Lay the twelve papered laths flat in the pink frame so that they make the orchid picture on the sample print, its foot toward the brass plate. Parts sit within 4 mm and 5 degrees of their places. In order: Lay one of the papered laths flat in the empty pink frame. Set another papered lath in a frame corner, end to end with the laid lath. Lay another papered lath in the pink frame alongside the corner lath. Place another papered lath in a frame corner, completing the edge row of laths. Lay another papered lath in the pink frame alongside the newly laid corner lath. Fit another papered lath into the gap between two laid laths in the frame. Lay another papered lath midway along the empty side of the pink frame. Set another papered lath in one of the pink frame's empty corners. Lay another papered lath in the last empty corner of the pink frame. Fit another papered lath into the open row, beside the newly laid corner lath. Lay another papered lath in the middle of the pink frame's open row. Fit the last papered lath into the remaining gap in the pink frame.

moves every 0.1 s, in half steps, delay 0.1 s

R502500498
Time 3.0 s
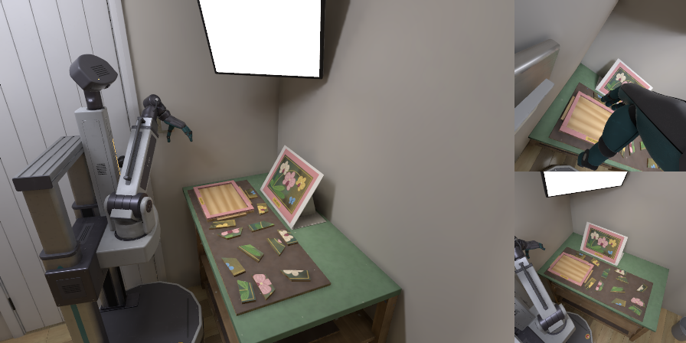C525 R397633635500600500598500521093t515490622i521603619m504605623r487605619l472601598e370600608

R502496498
R504488498e500490502
R504478498e498478500
R502470498e498470500
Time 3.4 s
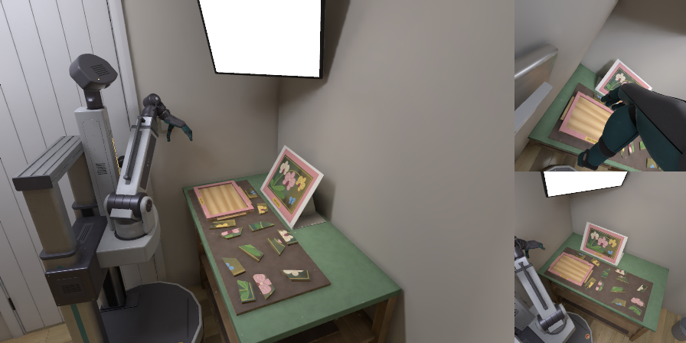C525 R397631635500600500598500521093t515490622i521603619m504605623r487605619l472601598e370599608

R502462500e498462500
R502452500e500454502
R504452498e500454502
R504458498e500458500
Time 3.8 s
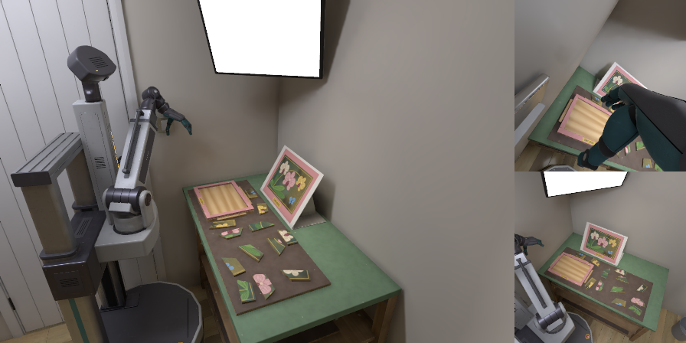C525 R397622636500600500598500521093t515490622i521603619m504605623r487605619l472601598e370591608

R504458498e498458500
R502454498e498456502
R502454498e498454500
R502454498e498456502
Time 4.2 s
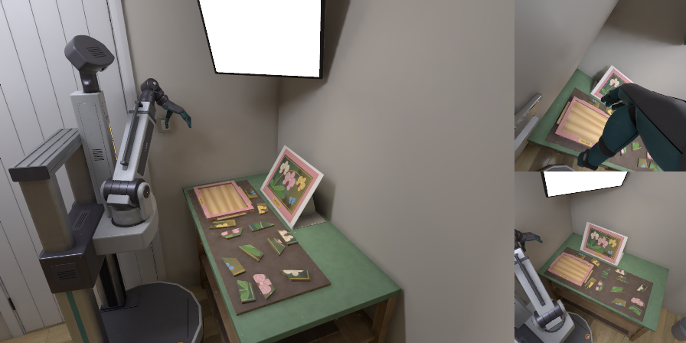C525 R397612635500600500598500521093t515490622i521603619m504605623r487605619l472601598e370582608

R504456498e500456500
R504454498e500454500
R504454498e500456502
R502454498e498454502
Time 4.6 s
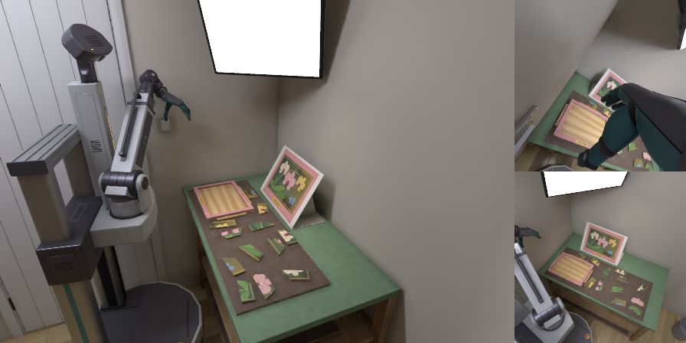C525 R397603635500600500598500521093t515490622i521603619m504605623r487605619l472601598e370572608

R502456498e498456500
R502452498e498454502
R504454498e500454502
R504454498e500454500
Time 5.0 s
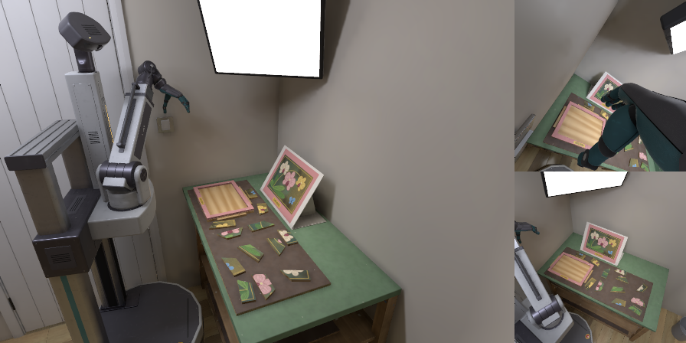C525 R397593635500600500598500521093t515490622i521603619m504605623r487605619l472601598e370562608

R504454498e498454502
R502452498e498452502
R502454498e498454502
R504456498e498456502
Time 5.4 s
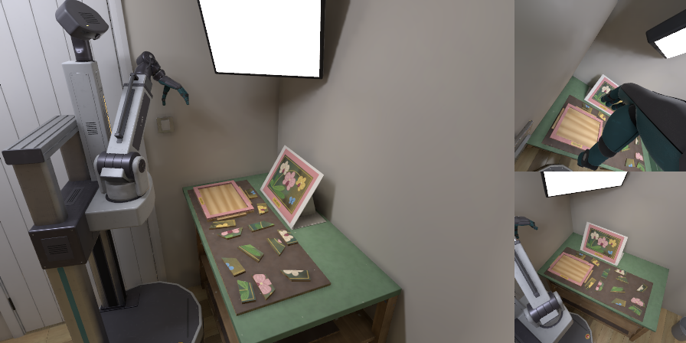C525 R397583635500600500598500521093t515490622i521603619m504605623r487605619l472601598e370552608

R504460498e500460500
R504468498e498468500
R504480498e498480500
R504490498
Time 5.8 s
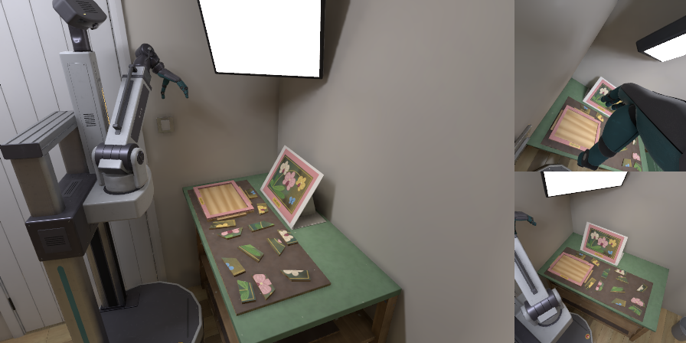C525 R397575635500600500598500521093t515490622i521603619m504605623r487605619l472601598e370544608

hold
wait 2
R502498498
hold
Ri501500500m501500500r500487503l500496502
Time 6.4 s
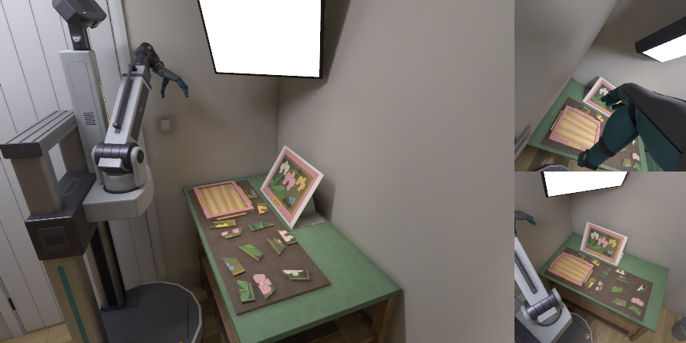C525 R397575635500600500598500521093t515490622i521603619m504605623r487605619l472601598e370543608

Ri502500500r500461499l501477507
Ri502500500m502500500r502436478l506450499
Rr503444462l509442479
Rr503467462l508456468
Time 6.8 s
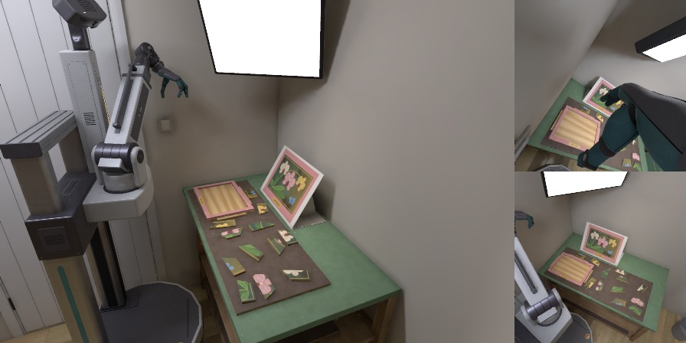C525 R397575635500600500598500521093t515490622i523603619m506605623r489552611l475565604e370543608

Rr501488477l505480475
Rr501497491l502495490
Rt500501500i500499500m500499500r501499496l502498494
R510502496502504500500t500505500i500496501m500496500
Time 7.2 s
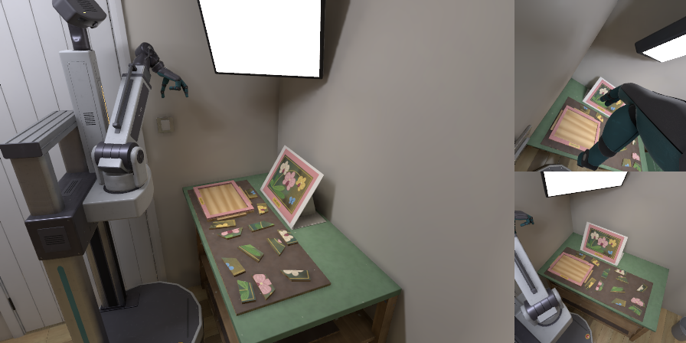C525 R397575635500600500598500521093t515490622i523603619m506605623r491532580l480533575e370543608

R520506492504508498500t500508500i500493502m500492500l502499496
R540514481506520496500t500510500i500491503m500490500
R561526471506534496500t500511500i500491503m500489500
R587546456506548498500t500511500i500491502m500489500
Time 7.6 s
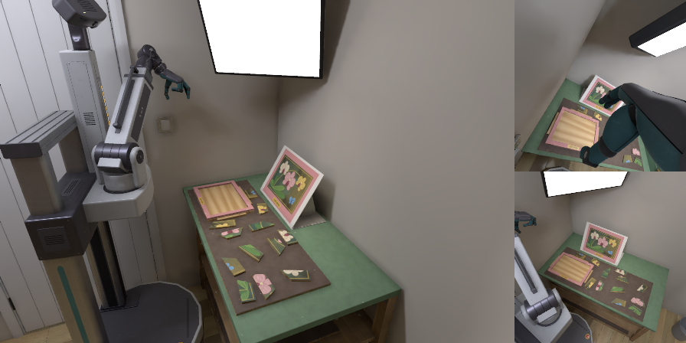C525 R402577633502600503599497510081t515499622i523595622m506596623r492532579l482532571e372545607

R605564448506560498500t500505500i500492501m500495500
R621582448504568498500t500502500i500496501m500495500
R631600450502572500500t500501500i500497500m500497500
R633614440500574502500
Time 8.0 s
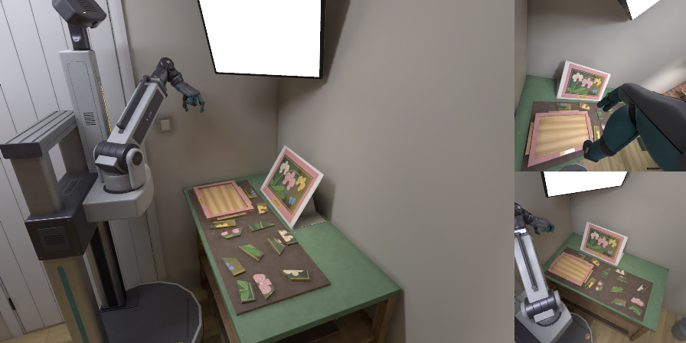C525 R425593623504600505594498466066t515507622i523587623m506587623r492532579l482532571e387556606

R627622424498576504500t500503500
R622632408498580504500t500505500i500499500m500496500r500499499
R618640402498582506500t500499500m500499500r500500499
R618644404496580506500t499500500
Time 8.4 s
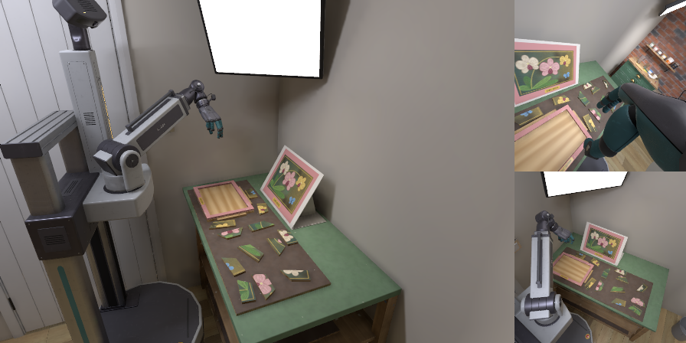C525 R451620607503600503561501421059t515510622i523585623m506584623r492531578l482532571e413576606

R618644410496580504500
R618646410496580502500t500501500
R614642410498576500500
R612638408498574500500
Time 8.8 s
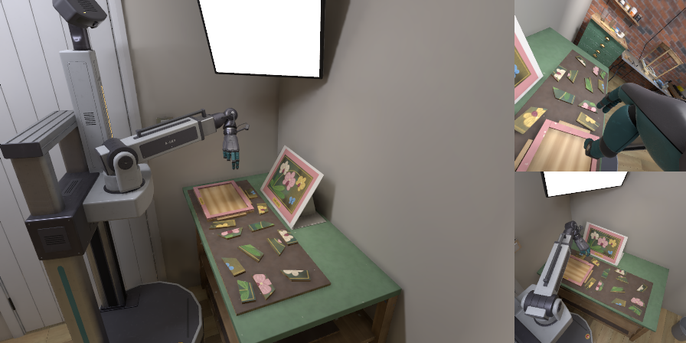C525 R475651587499600500507500400060t515510622i523584623m506585623r492532578l482532570e446600600

R608634406500574498500
R606624406500576498500
R600612408500574498500
R596598408500574498500
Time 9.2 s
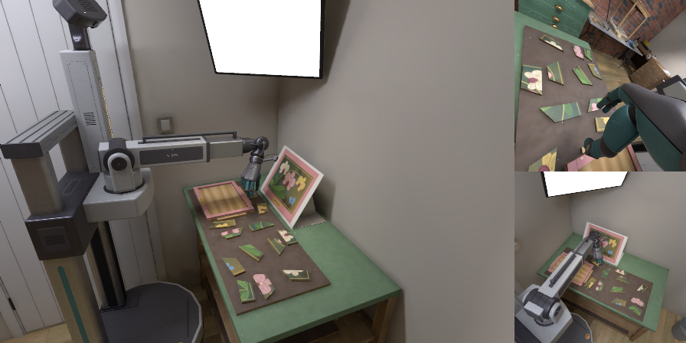C525 R498678568500600500454500411060t515510622i523584623m506585623r492532578l482532570e480624586

R590584412500572498500
R577562425500562498500
R563544437500550498500
R541526455502536498500
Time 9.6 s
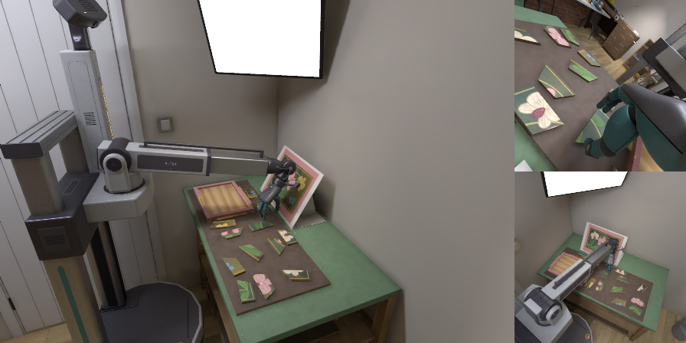C525 R515695550501600500417501444060t515510622i523584623m506585623r492532578l482532570e510640565

R522512476502520500500
R508504488500508500500
hold
R502500500
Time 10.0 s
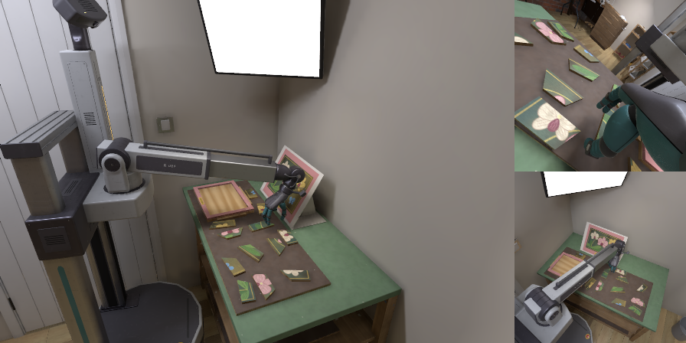C525 R520698545501600500410501456060t515510622i523584623m506585623r492532578l482532570e518643556

hold
hold
hold
B500497500
B499487500
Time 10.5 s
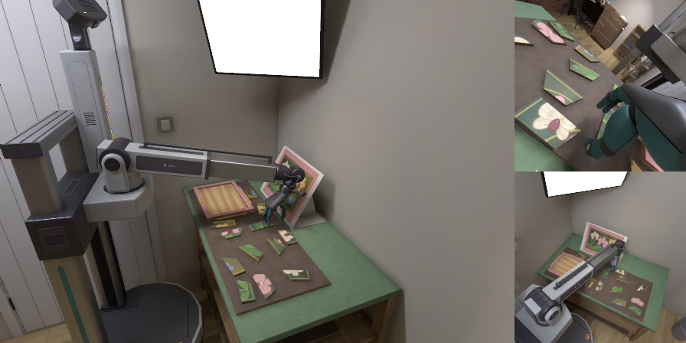C525 R520698545501600500410501456060t515510622i523584623m506585623r492532578l482532570e518643556

B497472500
B495459500
B495452500
B495452499
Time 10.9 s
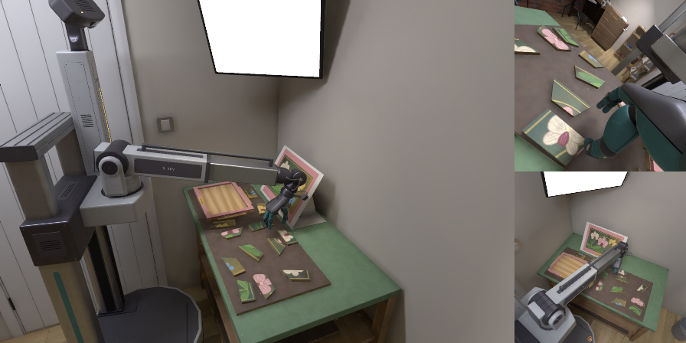C525 R521698535501600500410501456060t515510622i523584623m506585623r492532578l482532570e519643545

B496460499
B497474500
hold
hold
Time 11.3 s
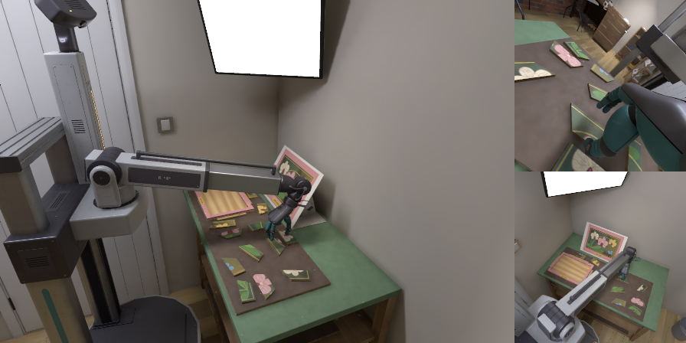C525 R523698517501600501410501456060t515510622i523584623m506585623r492532578l482532570e521643529

hold
hold
R490500498500502500500
R482502500
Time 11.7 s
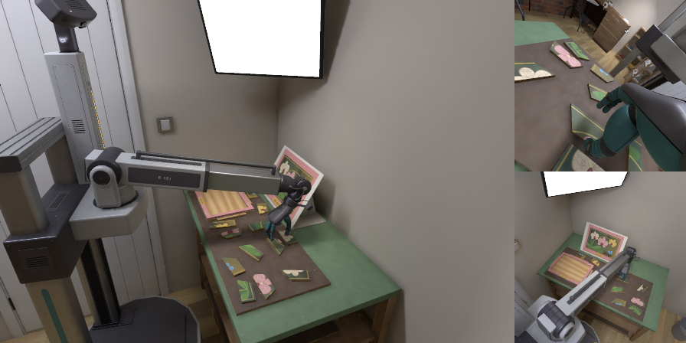C525 R523698518501600500410501456060t515510622i523584623m506585623r492532578l482532570e521643528

R486516502500502502500
R496532502500502504500
R500540500
R500540498
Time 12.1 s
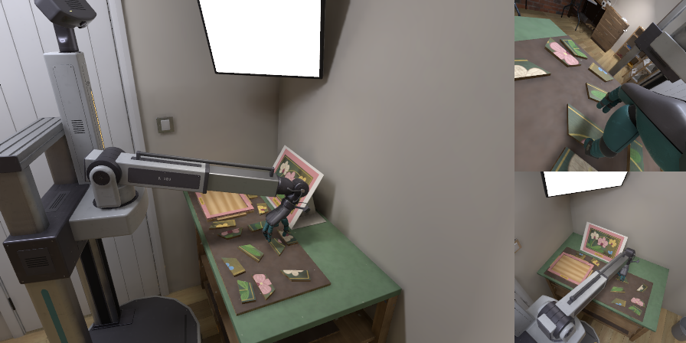C525 R520701518500600500409500458060t515510622i523584623m506585623r492532578l482532570e519646529

R500534498
R500530500
R500524500
R502518500
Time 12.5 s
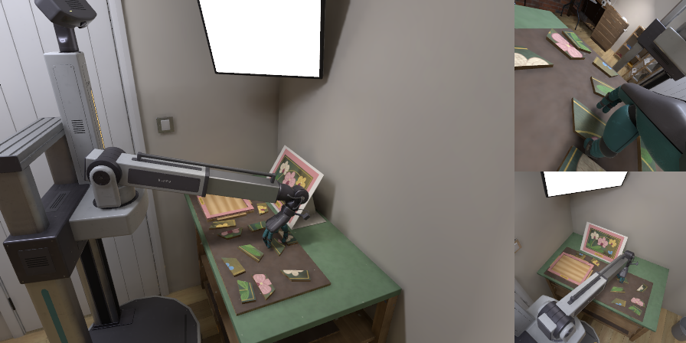C525 R520709518499600500409499458060t515510622i523584623m506585623r492532578l482532570e519653528

R502510500
hold
hold
R502506498
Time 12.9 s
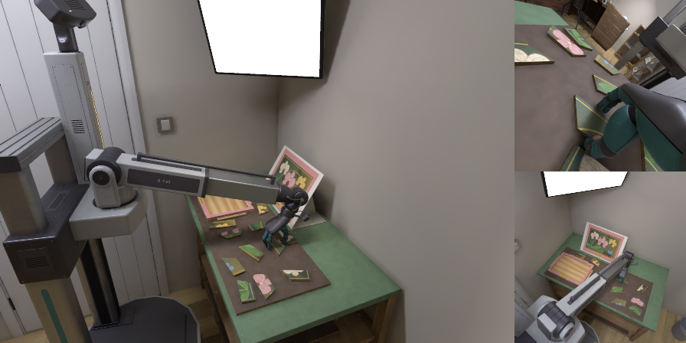C525 R520710518500600500409500458059t515510622i523584623m506585623r492532578l482532570e519654529

R502502498m500501500
Rt500499500
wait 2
R500502500t501503500i500498500m500496500
Rt501504500i500496500m500495500
Rm500495500
Rt500505500i501496500m500495500
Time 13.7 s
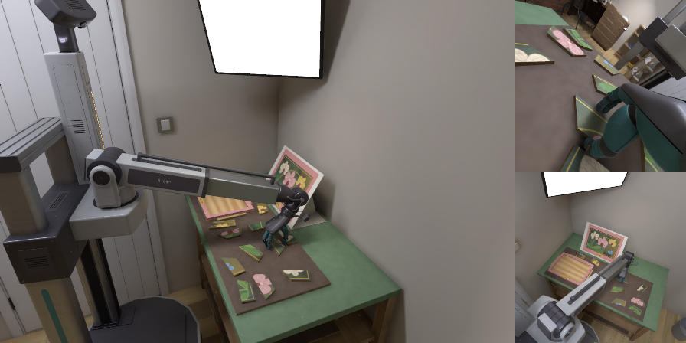C525 R520710518500600500409500458057t515510622i523583623m506582623r492532578l482532570e519654528

Ri501496500m500495500
Rm500495500
Rt500506500i500496500m500495500
Ri500495500m500495500
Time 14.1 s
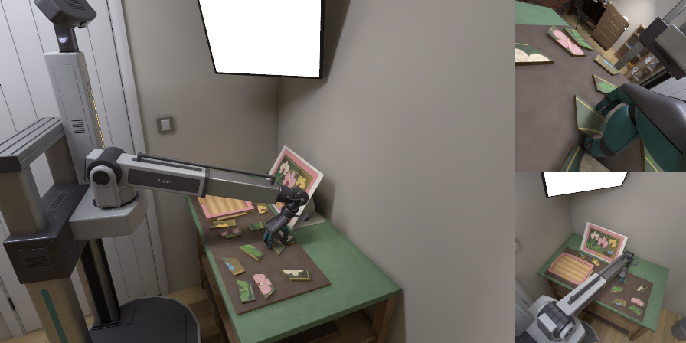C525 R520710518500600500409500458051t515512622i524578623m506576623r492532578l482532570e519654529

Rt500506500i500494500m501500500
Rt500502500i500494500
Rt500506499i499498500m500497499
Rt501512498i499496499m500494499r500499497l501500498
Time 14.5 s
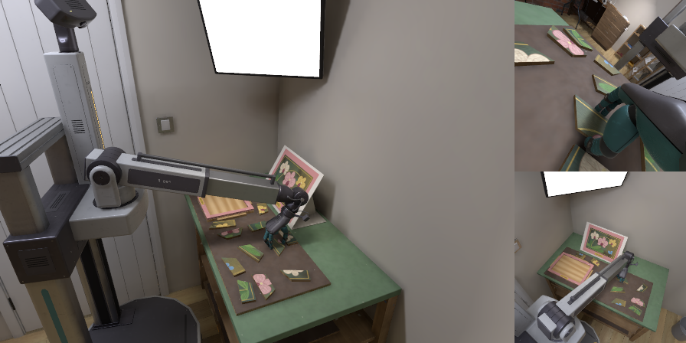C525 R520710518500600500409500458048t515512623i524573623m507575623r492532578l482532570e519654528

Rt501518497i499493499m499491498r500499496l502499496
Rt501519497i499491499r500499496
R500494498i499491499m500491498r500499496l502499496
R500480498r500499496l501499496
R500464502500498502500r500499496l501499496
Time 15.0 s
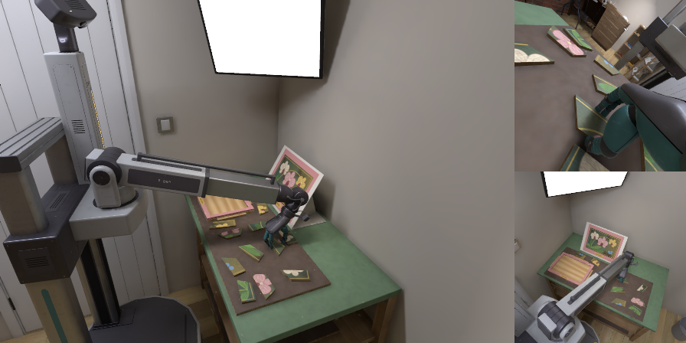C525 R520710518500600500409500458045t515514622i524573623m506573623r492531574l483531566e519654528

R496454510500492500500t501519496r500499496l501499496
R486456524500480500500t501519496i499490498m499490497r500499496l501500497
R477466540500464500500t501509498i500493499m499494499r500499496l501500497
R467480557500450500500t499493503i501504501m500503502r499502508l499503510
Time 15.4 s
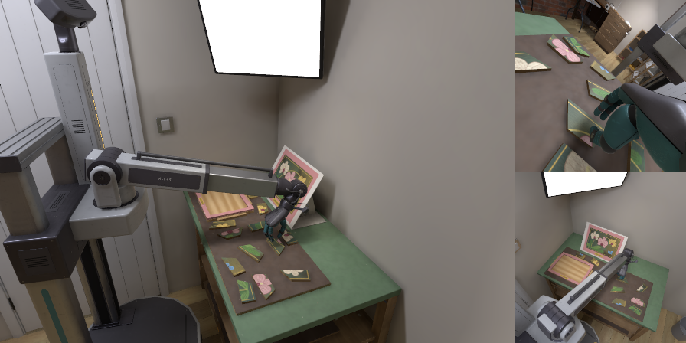C525 R518701521500600500413500451019t516531619i523565622m506565621r492529570l484530561e517646532

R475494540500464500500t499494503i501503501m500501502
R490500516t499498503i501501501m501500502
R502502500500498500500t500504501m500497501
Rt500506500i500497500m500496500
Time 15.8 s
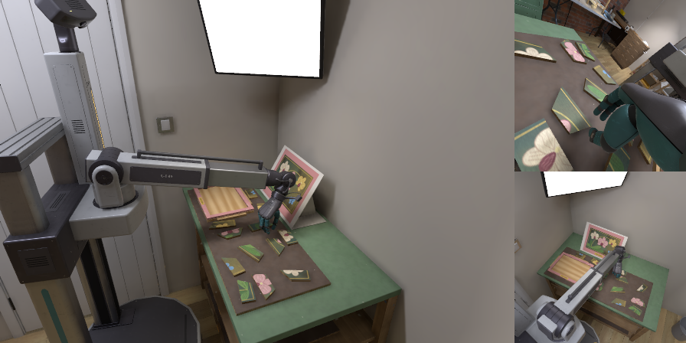C525 R514699529500600500427500432022t515528622i524565623m506564623r491531578l482532569e508644543

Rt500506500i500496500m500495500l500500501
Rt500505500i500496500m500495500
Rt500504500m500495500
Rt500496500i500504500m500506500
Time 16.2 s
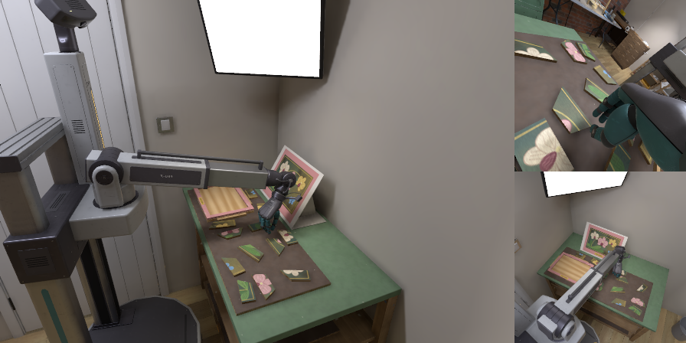C525 R514699529500600500427500432010t515535622i524561623m506559623r491531578l482532570e508644543

Rt500491500i500508501m500511500
Rt500488500i500511501m500514500
Rt500488500i500511500m500512500
Rt500488500i500511500m500512500
